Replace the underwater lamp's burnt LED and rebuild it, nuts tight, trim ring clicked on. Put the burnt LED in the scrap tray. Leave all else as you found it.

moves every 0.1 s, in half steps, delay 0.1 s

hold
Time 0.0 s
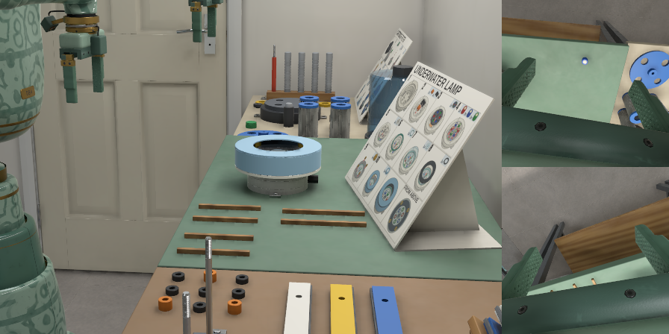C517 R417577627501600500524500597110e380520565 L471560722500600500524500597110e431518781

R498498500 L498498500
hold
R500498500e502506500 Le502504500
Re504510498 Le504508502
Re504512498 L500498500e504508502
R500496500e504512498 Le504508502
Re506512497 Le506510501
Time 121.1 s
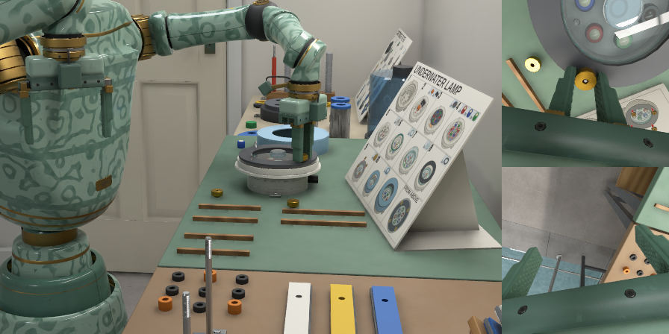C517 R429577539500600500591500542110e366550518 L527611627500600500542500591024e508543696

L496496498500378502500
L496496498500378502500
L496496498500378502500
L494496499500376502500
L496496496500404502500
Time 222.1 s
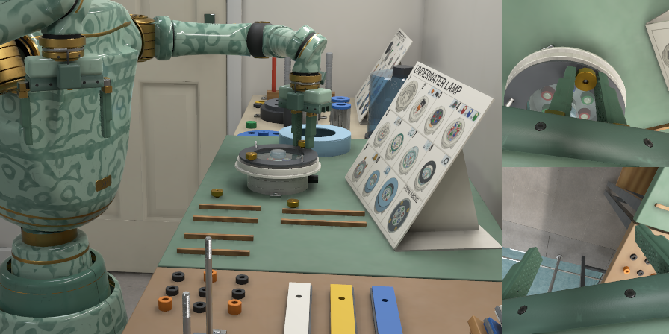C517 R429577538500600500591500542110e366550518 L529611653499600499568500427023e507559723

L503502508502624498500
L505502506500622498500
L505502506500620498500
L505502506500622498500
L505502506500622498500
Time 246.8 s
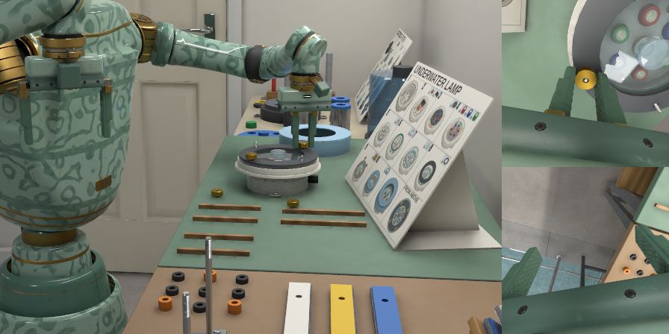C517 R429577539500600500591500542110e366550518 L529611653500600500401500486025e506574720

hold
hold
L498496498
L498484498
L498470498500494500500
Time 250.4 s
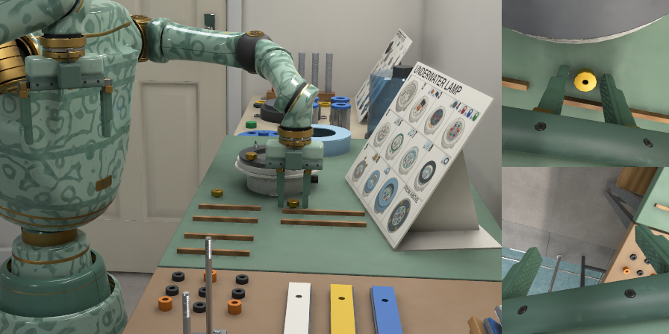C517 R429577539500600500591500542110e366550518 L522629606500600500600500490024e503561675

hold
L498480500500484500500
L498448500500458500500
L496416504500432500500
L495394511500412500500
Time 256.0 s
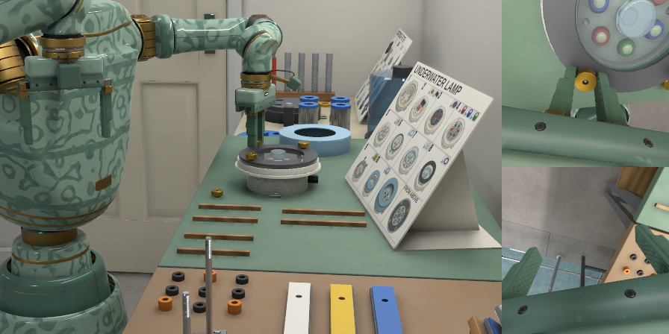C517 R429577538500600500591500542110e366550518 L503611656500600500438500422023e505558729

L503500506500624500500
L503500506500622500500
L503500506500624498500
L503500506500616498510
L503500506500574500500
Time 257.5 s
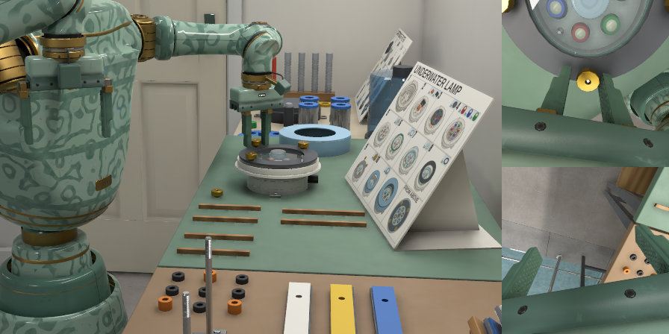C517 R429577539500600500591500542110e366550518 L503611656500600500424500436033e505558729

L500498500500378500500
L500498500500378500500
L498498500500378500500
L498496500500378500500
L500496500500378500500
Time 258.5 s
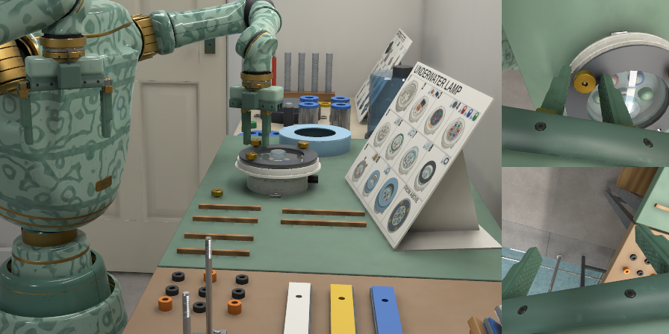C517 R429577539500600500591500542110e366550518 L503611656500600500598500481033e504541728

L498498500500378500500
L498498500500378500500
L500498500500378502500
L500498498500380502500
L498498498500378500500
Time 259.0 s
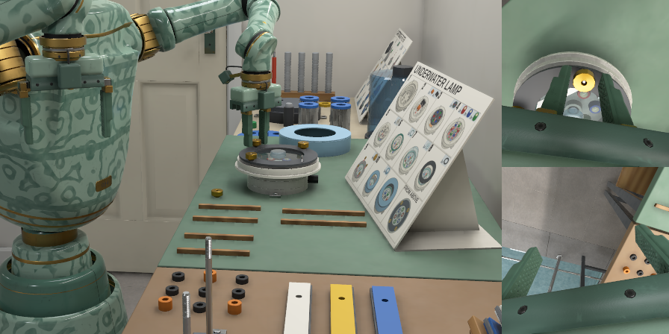C517 R429577539500600500591500542110e366550518 L503610656500600500560500580033e503533725

L498498500500378500500
L498498500500386500479
L500498500500426500500
L500500502500472500500
hold
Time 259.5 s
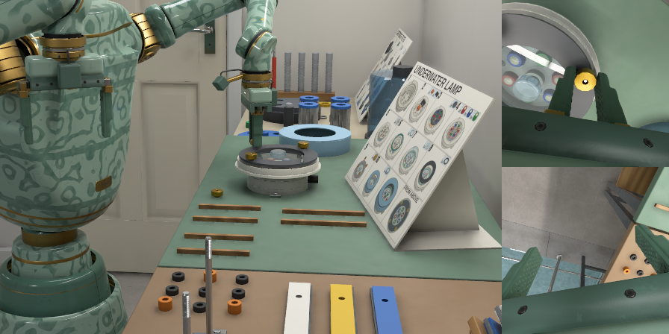C517 R429577539500600500591500542110e366550518 L503610656500600500476500597024e501526723

L500500502500510500500
L500500502500552500500e503508508
L500500502500596500500
L500500502500618500500
L500500502500622500500
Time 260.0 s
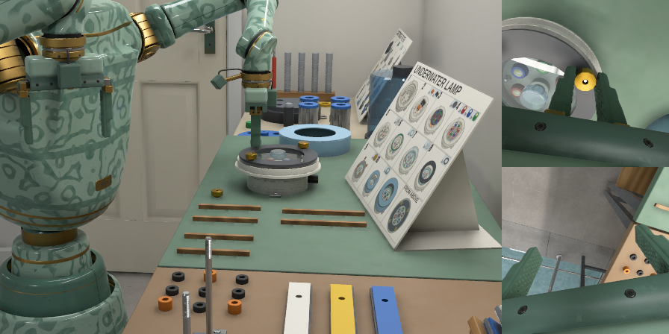C517 R429577539500600500591500542110e366550518 L503610656500600500523500597024e502530725

L500500502500622500500
L500500502500622500500
L500500504498622500500
L500500504498622500500
L500500504500622498500
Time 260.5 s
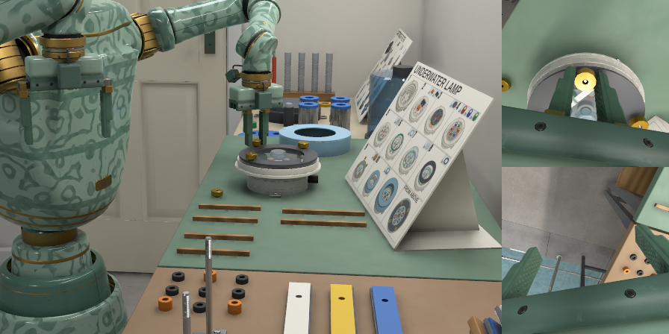C517 R429577538500600500591500542110e366550518 L503610656500600500597500522024e504540728

L500500504500622498500
L500500504500624498500
L500500504500624498500
L500500504500622498500
L500500504500622498500
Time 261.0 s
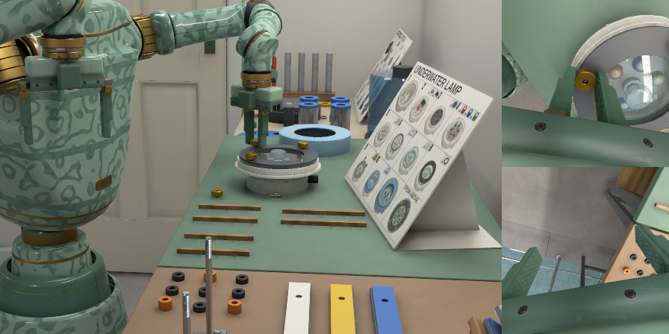C517 R429577538500600500591500542110e366550518 L503610656499600500563500422024e505548729

L500500504500624498500
L500500504500624498500
L501500506500622498500
L501500506500622500500
L501500506500622500500
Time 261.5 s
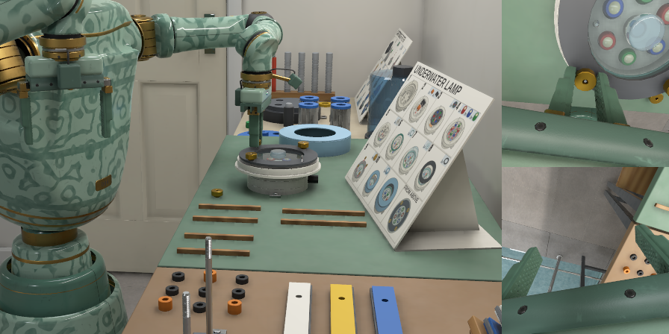C517 R429577538500600500591500542110e366550518 L503610656500600500457500410024e505556729

L501500506500624500500
L501500506500622500500
L501500506500622500500
L501500506500622500500
L503500506500614500510
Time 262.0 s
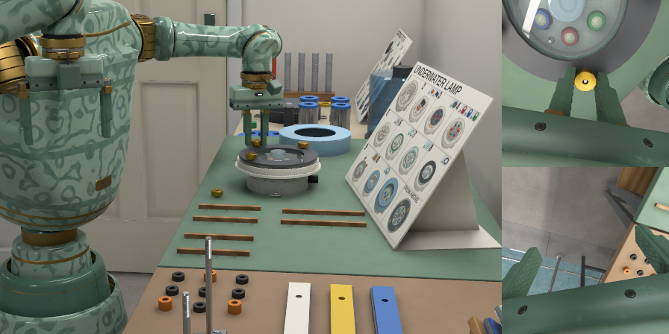C517 R429577538500600500591500542110e366550518 L503610655500600500400500499024e505565728

L503500508500574500509
L499500506500528500500
hold
L498500498
L500500498500500500500
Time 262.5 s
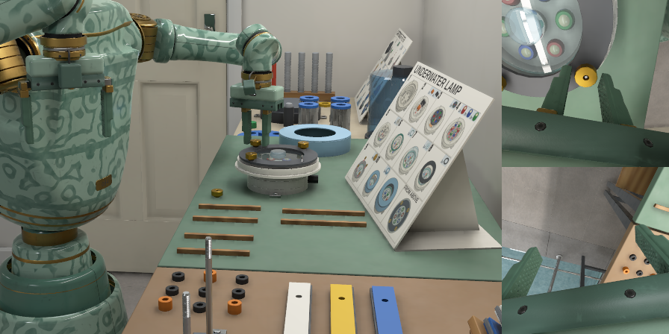C517 R429577539500600500591500542110e366550518 L503610656500600500409500542033e505567728

hold
hold
hold
L498498500500450500500
L498498500500400500500
L500498500500378500500
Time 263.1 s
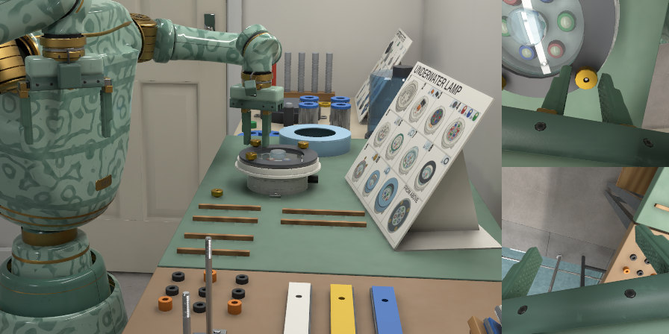C517 R429577539500600500591500542110e366550518 L503611656500600500402500519033e505564728

L500498502500378500500
L498498500500378500500
L498498500500378500500
L498498500500378500500
L500498500500376500500
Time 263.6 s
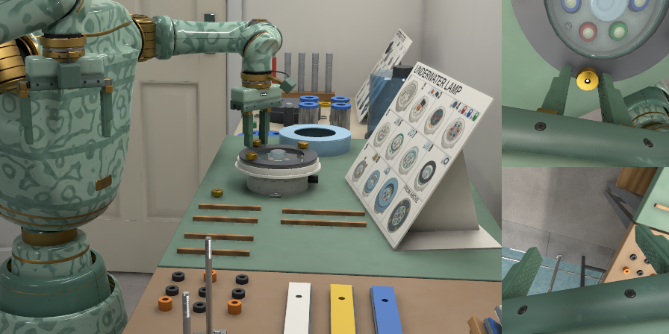C517 R429577539500600500591500542110e366550518 L503611656500600500439500420033e505556729

L500498500500378500500
L498498500500378500500
L498498500500378500500
L498498498500378500500
L500500498500378500500
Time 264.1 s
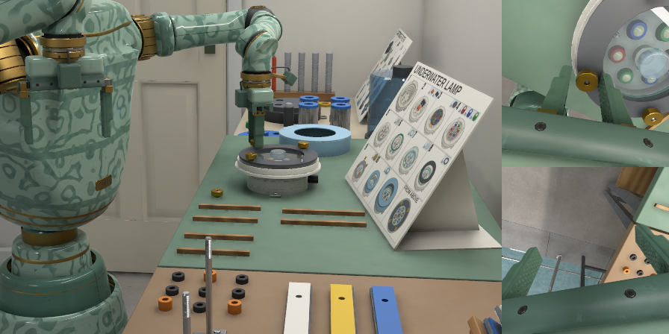C517 R429577539500600500591500542110e366550518 L503610656500600500546500411033e505548729

L500500500500378500500e497466492
L500498500500378502500
L498498500500378502500
L498498500500378500500
L498498500500378500500
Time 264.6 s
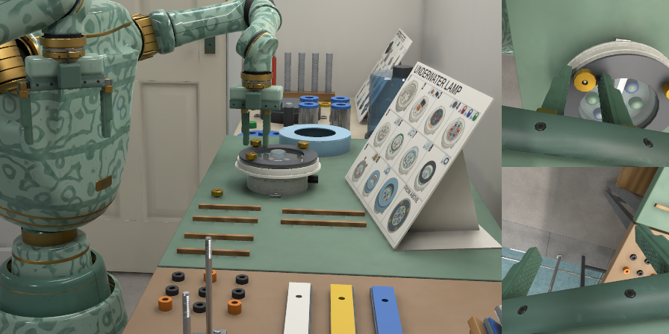C517 R429577539500600500591500542110e366550518 L503611656500600500600500491033e504541728

L498498500500378500500
L498500500500378502500
L498498500500378502500
L500498500500378500500
L498498498500378500500
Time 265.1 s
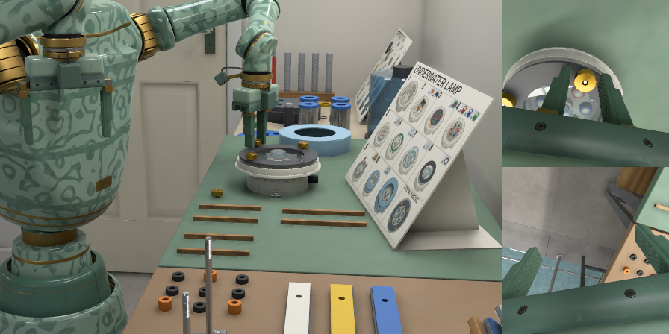C517 R429577539500600500591500542110e366550518 L503610656500600500541500591033e502531725

L498500498500386500479e488458485
L498498500500428500500
L500498500500474500500
hold
L500498500500508500500
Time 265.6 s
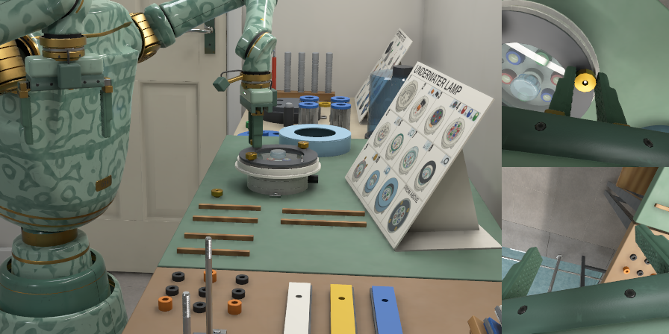C517 R429577539500600500591500542110e366550518 L503611656500600500476500597024e501525722

L500498500500550500500
L500498500498596500500
L500498500498620500500
L500498500500624498500
L500498500498624498500
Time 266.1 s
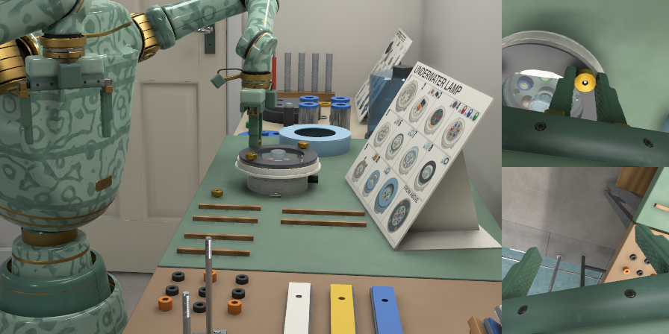C517 R429577539500600500591500542110e366550518 L503611656500600500533500595024e502531724

L500498500498624500500
L500498500500622500500
L500498500500622500500
L500498500498622500500
L498498500498624500500
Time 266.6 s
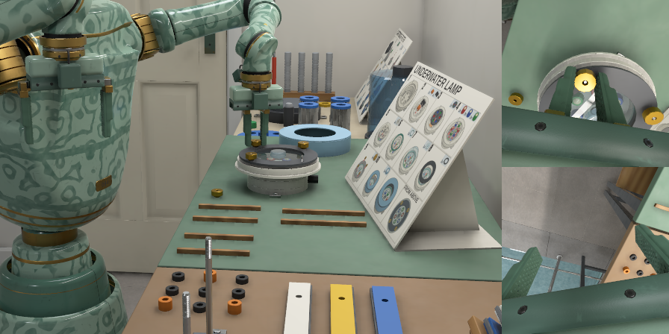C517 R429577539500600500591500542110e366550518 L503611656500600501600500500024e504542728

L498498500498622500500
L498498500500622500500
L498498500500622498500
L498498502500622500500
L498498502500622500500e500522504
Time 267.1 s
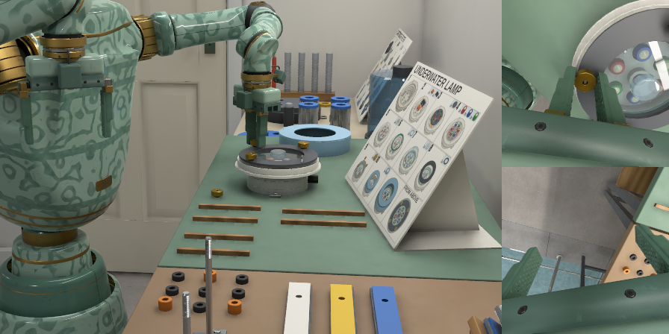C517 R429577539500600500591500542110e366550518 L503611656500600500543500410024e505550728

L498498502500622500500
L498498502500622500500
L498498504500622500500
L498498504500622500500
L498498504500624500500
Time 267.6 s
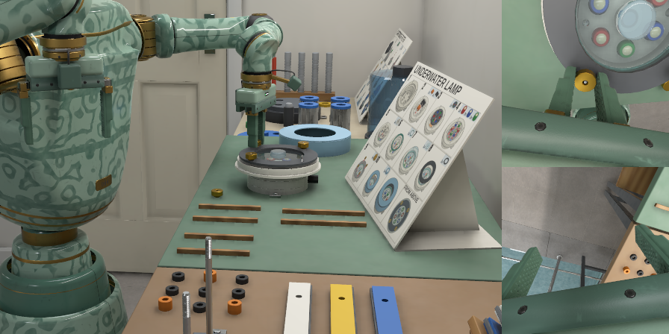C517 R429577538500600500591500542110e365550518 L503611655500600500438500421024e506557728

L498498504500624500500
L499498506500622500500
L499500506500622500500
L501500506500614500510
L501500506500574500500
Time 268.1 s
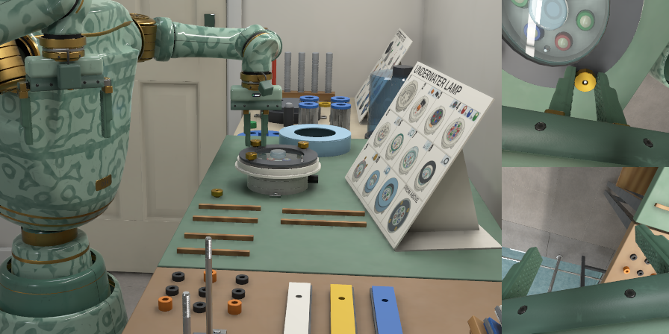C517 R429577538500600500591500542110e366550518 L503611655500600500402500521024e505566728

L498500504500528500500
hold
L500498498502492500500
L500498500502450500500
L498498500500404500500
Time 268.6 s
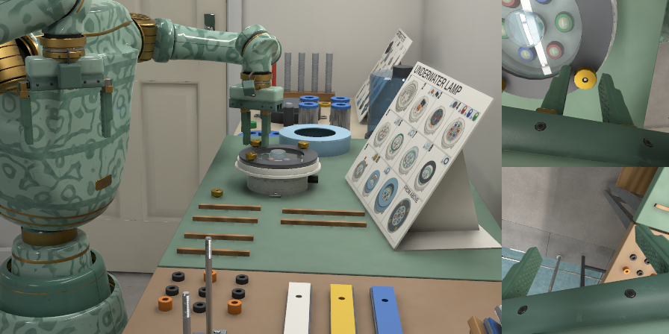C517 R429577539500600500591500542110e366550518 L503611656500600500408500540034e505567728

L498498500498382500500
L498498500500378500500
L500500500500378500500
L500500500500376500500
L498498500500378500500
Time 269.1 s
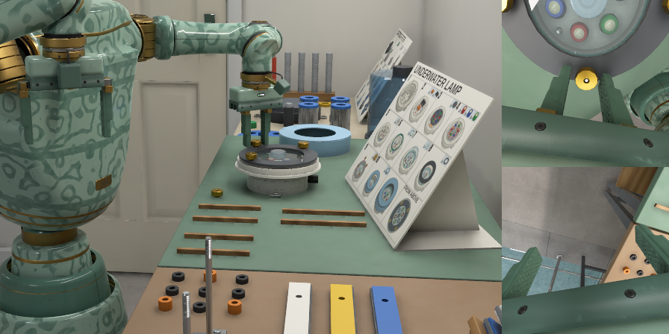C517 R429577539500600500591500542110e366550518 L503611656500600500423500436034e505557729

L498498500500378500500
L498498500500378500500
L500498500500378500500
L498498500500378500500
L498498500500378500500
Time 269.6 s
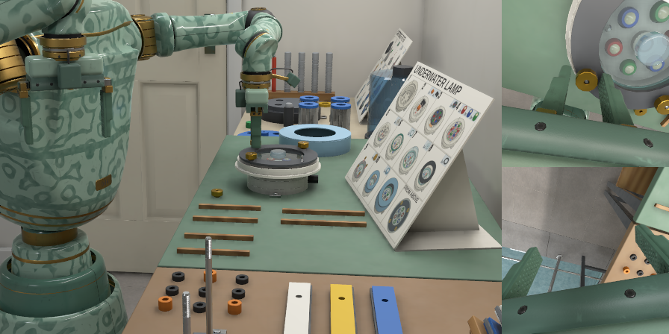C517 R429577539500600500591500542110e366550518 L503611656500600500514500401034e505551729

L498498500500378500500
L500500500500378500500
L500500500500378500500
L500498500500378502500
L498498500498378502500
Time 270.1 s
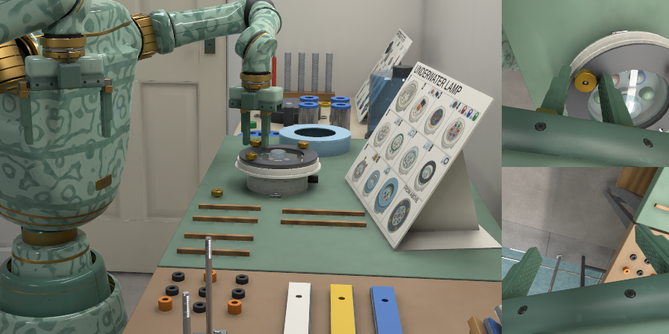C517 R429577539500600500591500542110e366550518 L503611656500600500598500480034e504542727

L498498500500378500500
L498498500500378500500
L500498498500378500500e495462489
L500498500500378500500
L498498500500378500500
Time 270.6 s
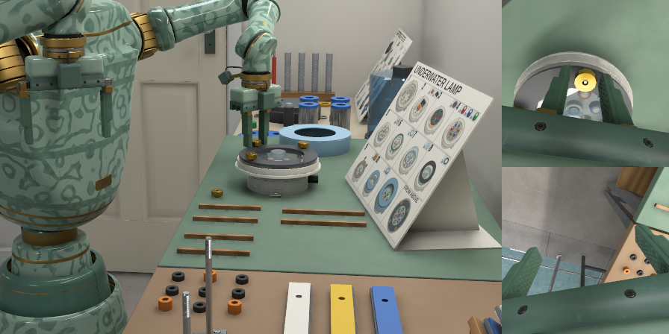C517 R429577539500600500591500542110e365549518 L503611656500600500560500580034e503532725

L498500500500380502500
L500498500500386502478
L500498500500428500500
hold
L498498500500496500500
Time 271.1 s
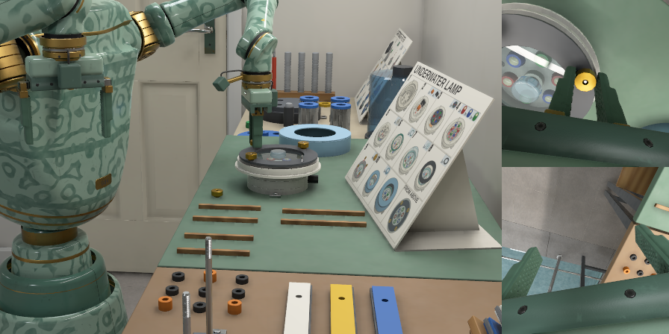C517 R429577539500600500591500542110e365549518 L503611656500600500477500597024e501526723

hold
hold
L498498500500550500500
L498498500500600500500
L498498500500622500500
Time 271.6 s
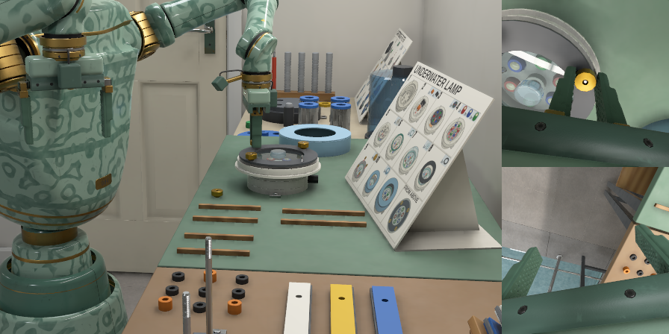C517 R429577539500600500591500542110e365549518 L503611656500600500511500599024e502529724

L498498500498624500500
L498498500498624500500
L498498502498622500500
L498498502498622500500
L498498502500624500500
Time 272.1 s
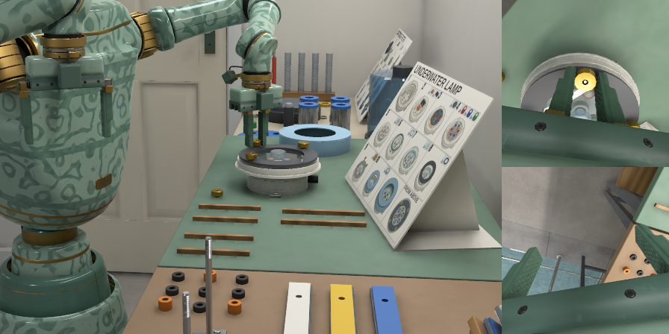C517 R429577539500600500591500542110e365549518 L503611656500600500594500533024e504539727

L498498502500622500500
L498498502500622498500
L498498502500622498500e503522506
L498498502500622500500
L498498502500624500500
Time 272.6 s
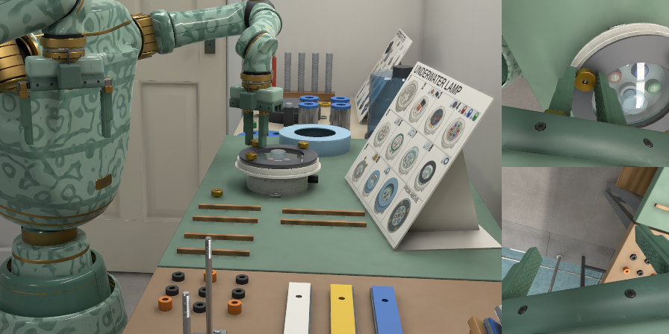C517 R429577539500600500591500542110e365550518 L503611656500600500571500430023e505546728

L500498502500624500500
L500498502500622500500
L500498504500622500500
L500498504500622500500
L500498504500622500500
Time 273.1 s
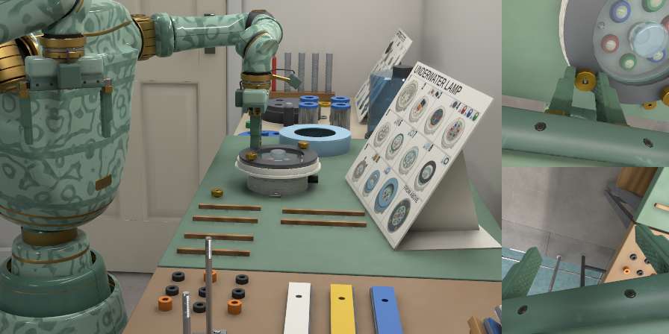C517 R429577538500600500591500542110e365550518 L503611656500600500467500406023e505555729

L500500504500622500500
L500500504498624500500
L500500504498624500500
L500500504500622500500
L501500506500620500500
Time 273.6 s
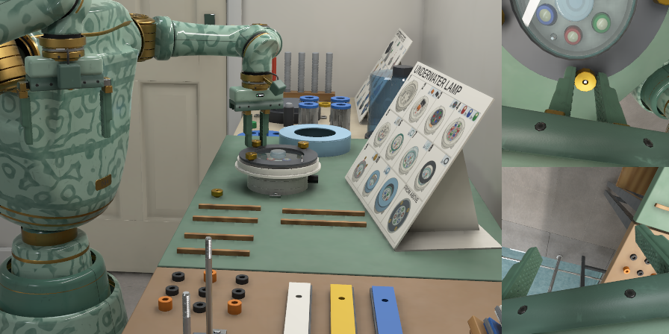C517 R429577539500600500591500542110e365550518 L503611655500600500401500489023e505563728

L501500506500614500510
L501500506502574498500
hold
L500498498500504500500
L500498498500492502500
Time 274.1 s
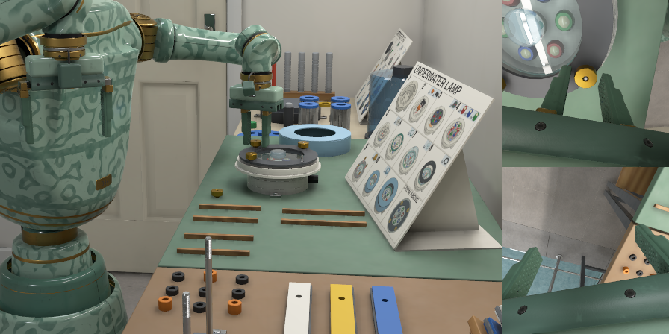C517 R429577539500600500591500542110e366550518 L503611656500600500409500542033e505567728

L498500500500450500500
L498500500500404500500
L498498500500382500500
L500498500500378500500
L500498500500376500500
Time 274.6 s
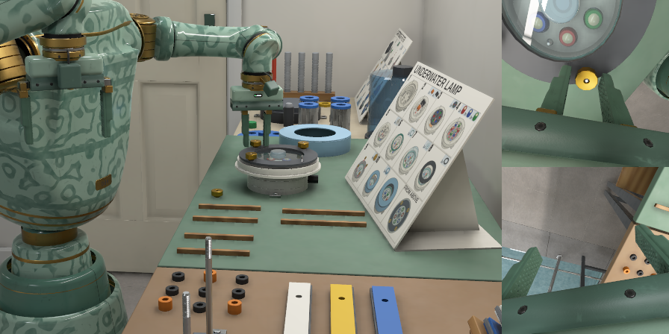C517 R429577539500600500591500542110e365550518 L503611656500600500407500464033e505561729

L500498500500378500500
L498498500500380500500
L498498500500378500500
L498498500500378500500
L498498500500376500500
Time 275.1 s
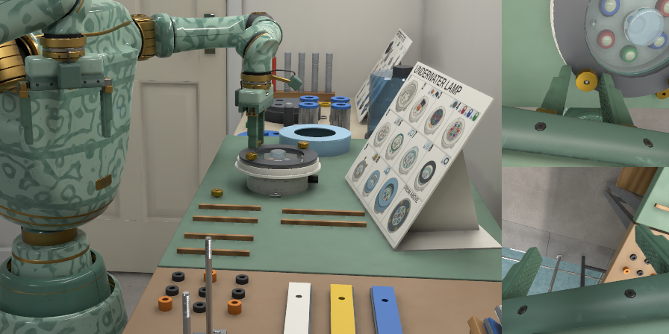C517 R429577539500600500591500542110e365550518 L503611656500600500480500402033e505554729

L498498500500378500500
L500498500500378500500
L500498500500378500500
L500498500500378500500
L498498500500376500500
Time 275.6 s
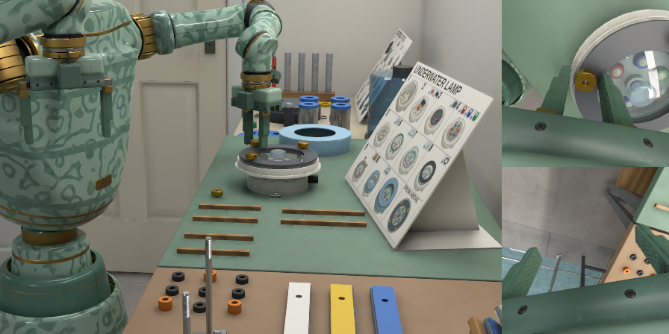C517 R429577539500600500591500542110e366550518 L503611656500600500586500448033e505545728

L498500500500376502500
L498500500500378502500
L500498500500378500500
L500498500500378500500e495462489
L498498500500376500500
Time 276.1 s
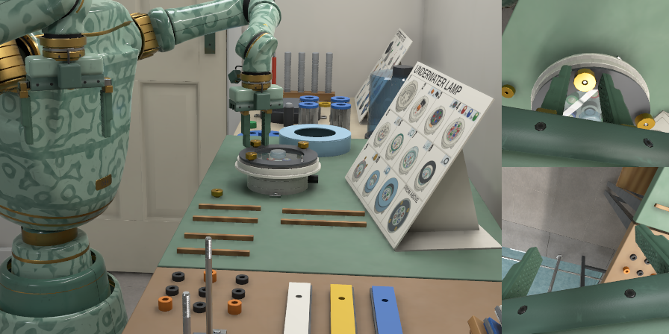C517 R429577539500600500591500542110e366550518 L503611656500600500583500555033e503537726

L498498500500378502500
L500496500500378500500
L498498500500378500500
L498500500500378500500
L498500500500380502500
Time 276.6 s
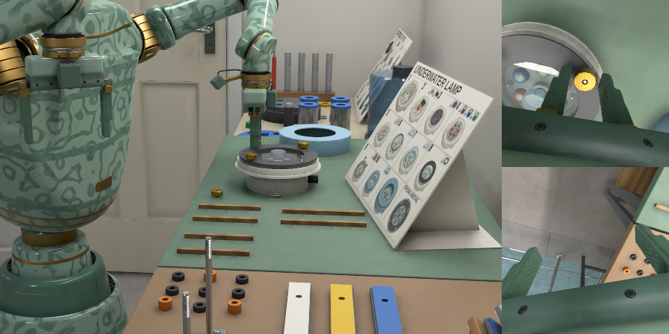C517 R429577539500600500591500542110e366550518 L503611656500600500486500599033e501527723

L500498500500386500478
L500498500500428500500
L498498500500472500500
hold
hold
